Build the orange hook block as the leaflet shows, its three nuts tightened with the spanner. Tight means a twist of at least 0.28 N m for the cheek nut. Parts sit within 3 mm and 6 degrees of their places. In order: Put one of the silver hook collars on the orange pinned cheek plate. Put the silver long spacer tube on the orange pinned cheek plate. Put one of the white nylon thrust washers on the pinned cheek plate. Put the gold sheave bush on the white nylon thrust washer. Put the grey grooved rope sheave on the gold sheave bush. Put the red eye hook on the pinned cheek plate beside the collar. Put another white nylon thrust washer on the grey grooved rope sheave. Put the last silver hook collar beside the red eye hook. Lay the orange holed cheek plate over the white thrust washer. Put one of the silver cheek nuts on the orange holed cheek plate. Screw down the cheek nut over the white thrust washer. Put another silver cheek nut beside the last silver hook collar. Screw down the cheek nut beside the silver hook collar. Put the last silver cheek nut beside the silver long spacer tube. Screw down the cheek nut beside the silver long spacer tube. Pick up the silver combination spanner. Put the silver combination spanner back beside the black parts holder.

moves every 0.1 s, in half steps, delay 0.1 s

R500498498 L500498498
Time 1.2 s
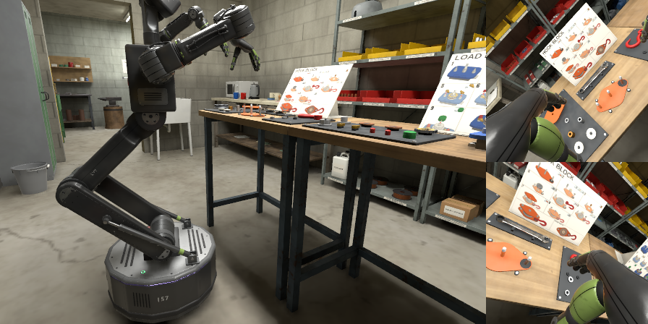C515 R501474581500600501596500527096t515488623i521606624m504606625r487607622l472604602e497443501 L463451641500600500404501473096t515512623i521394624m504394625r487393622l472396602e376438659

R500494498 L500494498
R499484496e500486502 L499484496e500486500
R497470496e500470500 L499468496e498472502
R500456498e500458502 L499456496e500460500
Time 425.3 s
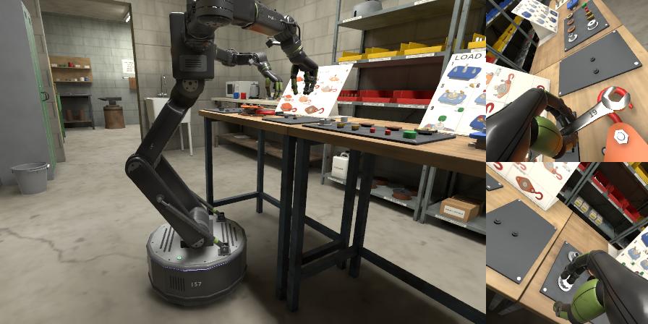C515 R555499505500600500586500551036t515521624i524572625m506572625r490540566l479539560e483448435 L540508616500600500419500559015t516469624i524439626m506439625r490457556l478458551e477452692

L499498522500462500500
L501500522500462500500
L503500522500462500500
L503498522502462498500
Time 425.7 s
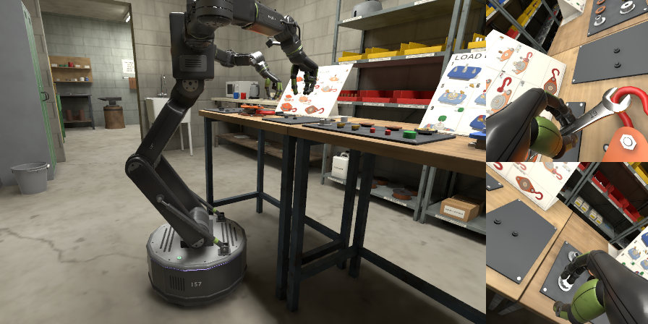C515 R555499505500600500586500551036t515521625i524572625m506572625r490540566l479539560e483448435 L541508621500600500406500534015t514469624i524439626m506439625r490457556l478458551e475454693

L503500522502462500500
L503500522500462500500e510496497
L504500524500462500500e510496497
L504502526500462500500
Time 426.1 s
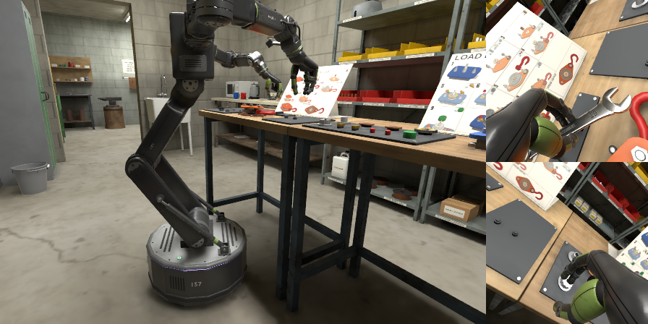C515 R555499505500600500586500551036t515521624i524572625m506572625r490540566l479539560e483448435 L542508626500600500400500506015t514469624i524439626m506439625r490457556l478458551e476454692

L504504526500462500500
L506506525500462500500
L506510525500462500500
L508514525500462500500
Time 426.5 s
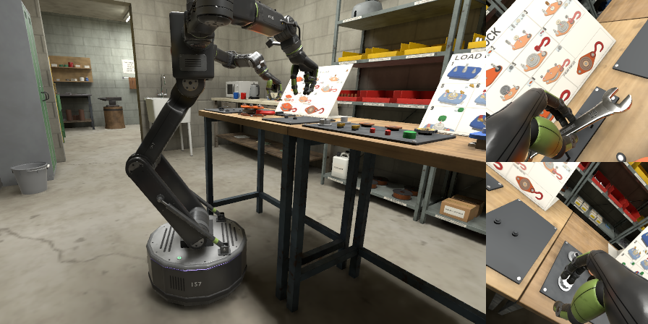C515 R555499505500600500586500551036t515521624i524572625m506572625r490540566l479539560e483448435 L543510631500600500402500478015t514469624i524439626m506439625r490457556l478458551e478455691

L507518523500464500500t502486496i499508498
L509524519502468500500
L511530517502474500500
L510532513500484500500
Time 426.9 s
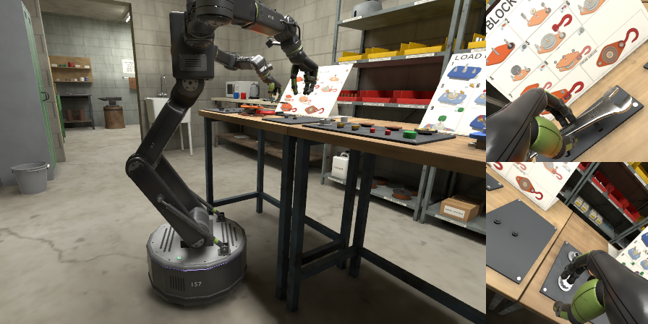C515 R555499505500600500586500551036t515521625i524572625m506572625r490540566l479539560e483448435 L545514636500600500412500453015t515469624i524439626m506439625r490457556l478458551e482458689

L507530509
L505516505
L500504502
hold
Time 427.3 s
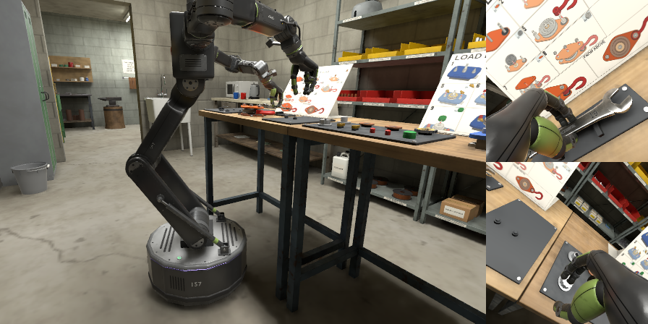C515 R555499505500600500586500551036t515521625i524572625m506572625r490540566l479539560e483448435 L547521638500600500415500447015t515469624i524439626m506439625r490457556l478458551e483461688

hold
hold
Lt503485496i498509497
L498500500
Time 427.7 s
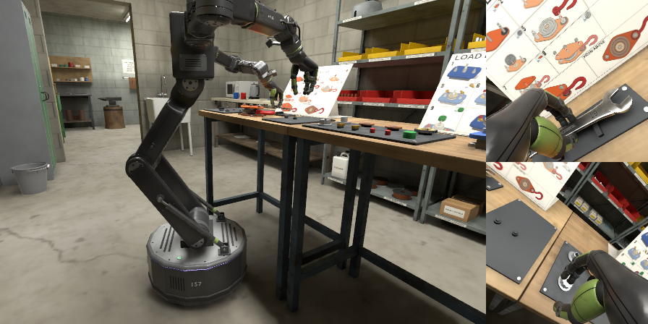C515 R555499505500600500586500551036t515521624i524572625m506572625r490540566l479539560e483448435 L547521638500600500415500447015t515469624i524439626m506439625r490457556l478458551e483461688

L496506501
L496510499e500498502
L496508499
L498508498
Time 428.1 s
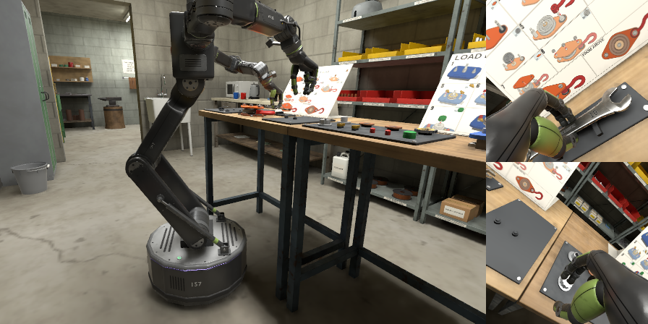C515 R555499505500600500586500551036t515521625i524572625m506572625r490540566l479539560e483448435 L547522638500600500415500447015t516469624i524439626m506439625r490457556l478458551e483462688

L498510500
L498508500
L498504500
L498504500
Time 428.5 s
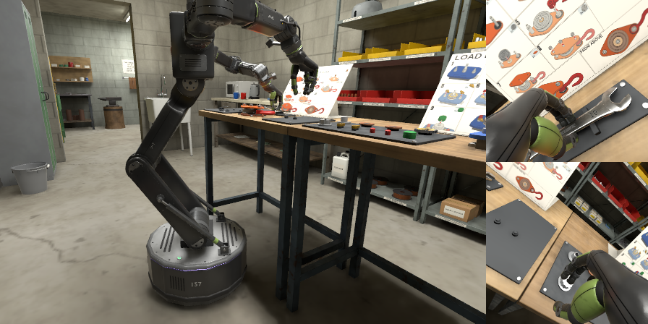C515 R555499505500600500586500551036t515521624i524572625m506572625r490540566l479539560e483448435 L547525638500600500415500447015t516469624i524439626m506439625r490457556l478458551e483462687

hold
L498500500
hold
hold
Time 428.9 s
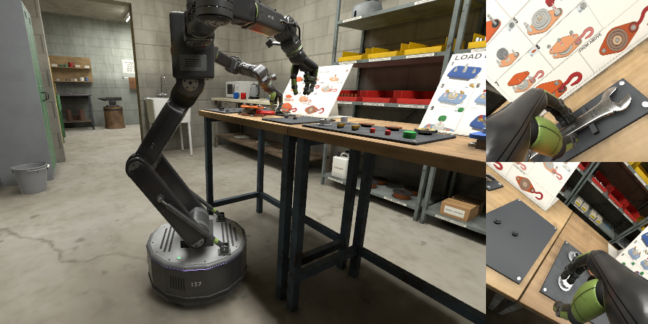C515 R555499505500600500586500551036t515521624i524572625m506572625r490540566l479539560e483448435 L547526638500600500415500447015t516469624i524439626m506439625r490457556l478458551e484463687

hold
hold
L498500500
hold
L496502501
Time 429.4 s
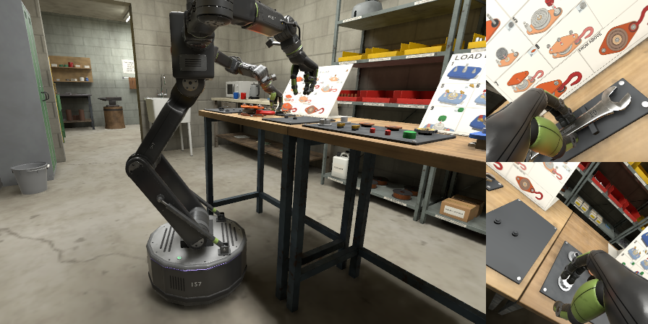C515 R555499505500600500586500551036t515521624i524572625m506572625r490540566l479539560e483448435 L547526638500600500415500447015t516469624i524439626m506439625r490457556l478458551e484463687

Lt501492497i499505498m500503499
Lt500499500i500501500m500501500
L498498500t500502500i500498500m500498500
Lt500504500i500496500m500496500
Lt500508500i500489500m500490500r500501502l500501501
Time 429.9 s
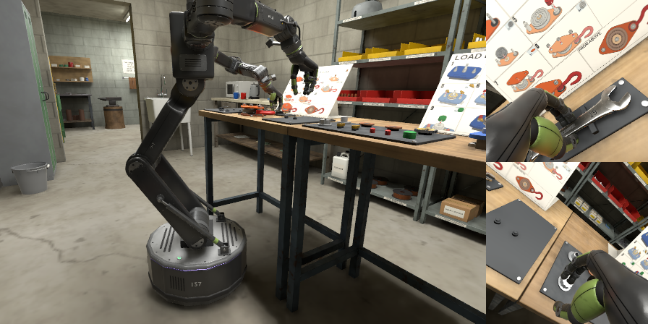C515 R555499505500600500586500551036t515521624i524572625m506572625r490540566l479539560e483448435 L547526638500600500415500447019t515471625i524438626m506438625r490457556l478458551e483463687

Lt500508500i500489500m500491500r500501504l500501503
Lt500504500i500493500m500494500l500502506
Li500499499r500501506
L498492500t500501500i500500499m500499500l500501502
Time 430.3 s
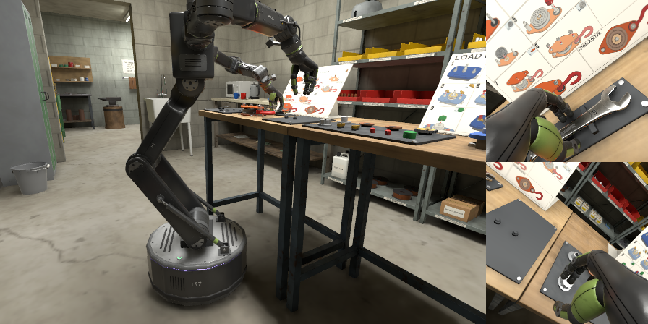C515 R555499505500600500586500551036t515521624i524572625m506572625r490540566l479539560e483448435 L547526638500600500415500447035t515478624i524427626m506429625r490458560l478460555e484463687

L498480500t500501500r500500503l501500502
L496462501r500500502
L492442499r500500502
L480426503l500500502
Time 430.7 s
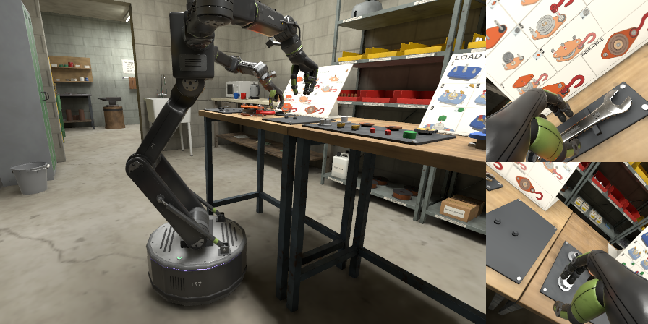C515 R555499505500600500586500551036t515521625i524572625m506572625r490540566l479539560e483448435 L547521638500600500415500447036t515479624i524427625m506428625r490459564l479461557e483462687

L468416513r500501502
L454424533500506500500
L441444553500514500500
L431462569500522500500
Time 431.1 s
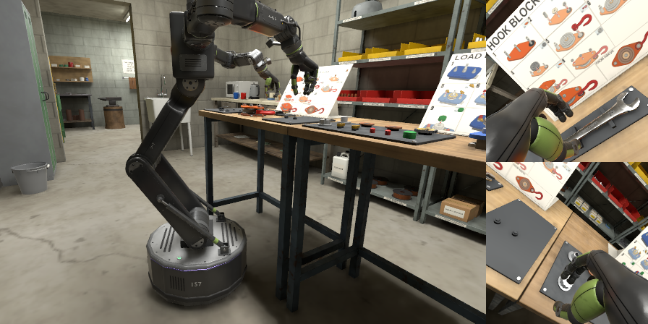C515 R556499505500600500586500551036t515521624i524572625m506572625r490540566l479539560e483448435 L539505642500600500414500449036t515479624i524427625m506428625r490460566l478461559e477455692

L428472573500528500500
L428478575500532502500
L430480575500534502500
L430480573500534500500
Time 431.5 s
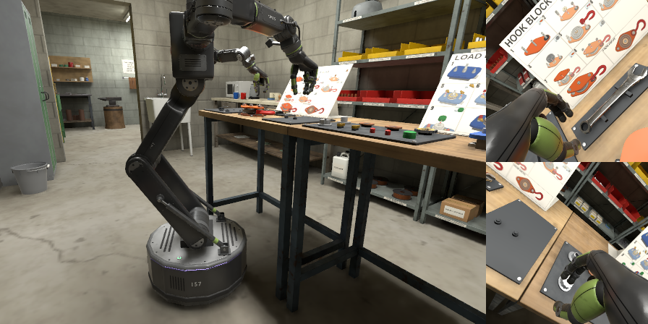C515 R555499505500600500586499551036t515521625i524572625m506572625r490540566l479539560e483448435 L524499658500600500405500469036t515479624i524427625m506428625r490460566l478461559e446449699

L430480573500534500500e352484469
L434480570500530500500
L441482563500524500500
L451486554500518502500
